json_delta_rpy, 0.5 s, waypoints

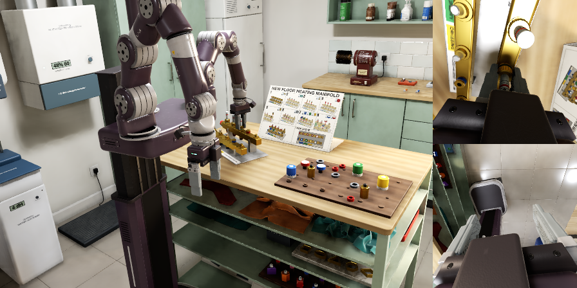R 330 -248 269, 0 0 -100, 0 -100 0, 94. L 19 624 113, 0 0 -100, 48 88 0, 26. Base. Camera 833 -1050 759, -47 81 -37, 88 48 -6

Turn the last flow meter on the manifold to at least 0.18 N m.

{"right": {"position": {"x": -0.5, "y": -0.3, "z": 0.0}, "rotation": {"roll": 0.1, "pitch": 0.0, "yaw": 0.0}}, "left": {"position": {"x": -0.8, "y": 1.0, "z": 0.9}, "rotation": {"roll": -0.1, "pitch": 0.0, "yaw": -51.6}, "grip": 0.00}, "base": {"forward": 0.1, "left": 0.0, "turn_left": 0.0}}
